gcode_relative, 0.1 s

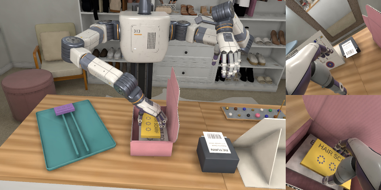R 597 -11 65, 0 0 -100, 9 100 0, 75, tips 15 1 125, 21 91 125, 4 91 125, -13 91 121, -28 89 109. L 560 260 304, 0 0 -100, -100 0 0, 96, tips 15 12 123, 21 -106 124, 4 -106 125, -13 -107 122, -28 -104 102. Base. Camera 1300 -114 629, -86 8 -51, 8 100 2

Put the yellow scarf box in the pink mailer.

T1 G91 G1 X0.2 Y-0.4 Z-7.2 A0.0 B0.0 C0.0 S60.4
